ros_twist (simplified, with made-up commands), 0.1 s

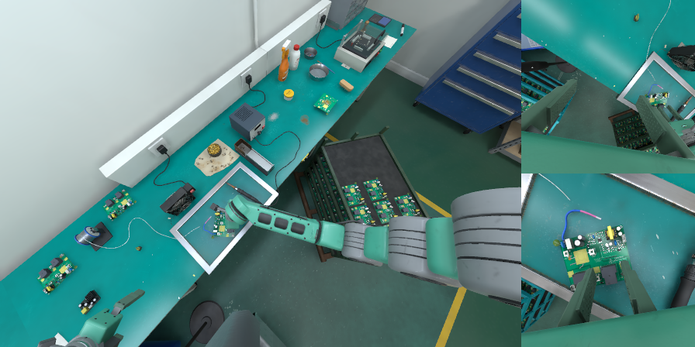R 413 -21 788, 25 21 -95, 64 -77 0, 41. L 384 344 1013, 13 -6 -99, 35 -93 10, 104. Base. Camera 237 -42 1601, 24 -27 -93, -75 -66 0

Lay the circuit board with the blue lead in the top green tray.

right_twist: {linear: {x: -0.005, y: -0.008, z: -0.029}, angular: {x: 0.00, y: 0.00, z: 0.00}}
right_gripper: {position: 0.041}
left_twist: {linear: {x: 0.000, y: 0.000, z: 0.000}, angular: {x: 0.00, y: 0.00, z: 0.00}}
left_gripper: {position: 0.104}
cmd_vel: {linear: {x: 0.000, y: 0.000}, angular: {z: 0.00}}
